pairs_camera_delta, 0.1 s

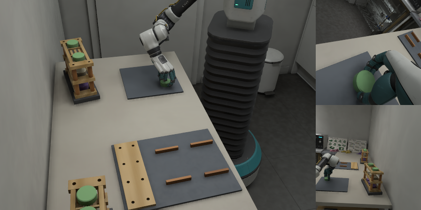R 39 -115 1594, -1 79 61, 71 44 -55, 45, tips 15 14 124, 24 75 125, 7 74 126, -10 40 64, -21 39 57. Base. Camera 912, 1 -79 -61

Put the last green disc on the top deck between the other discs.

position x=+0 y=-2 z=-2 grip=-15 thumb thumb_x=+1 thumb_y=+18 thumb_z=-3 index index_x=-1 index_y=-7 index_z=-2 middle middle_x=-1 middle_y=-10 middle_z=-3 ring ring_x=+0 ring_y=+0 ring_z=-2 little little_x=+1 little_y=+0 little_z=-2 | base forward=+0 left=+0 turn_left=+0.0
